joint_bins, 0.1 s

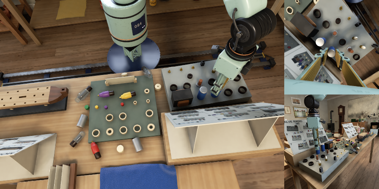R joints 11 41 93 0 47 166, 844 -153 136, 0 0 -100, -6 100 0, 33. Torso joints 11. Base. Camera 963 -644 880, -39 27 -88, 68 73 -8

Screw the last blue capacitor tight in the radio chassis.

128 128 128 128 128 128 65 128 128 128 128
